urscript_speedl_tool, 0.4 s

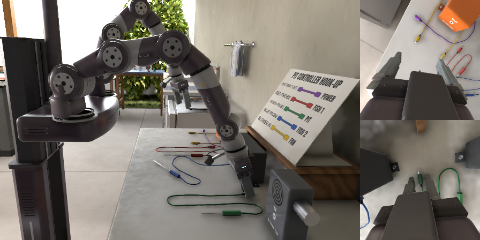R 225 424 754, 34 94 2, 6 0 -100, 30. L 25 270 1335, 26 95 13, 44 0 -90, 94. Base. Camera 444, 1 26 97, 100 -3 0

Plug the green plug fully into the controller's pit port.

speedl(in_tool([0.001, 0.001, 0.004, 0.00, 0.00, 0.00]), a=5) # right
rq_move(255) # right
speedl(in_tool([0.000, 0.000, 0.000, 0.00, 0.00, 0.00]), a=5) # left
rq_move(0) # left
set_base([0.000, 0.000, 0.000])
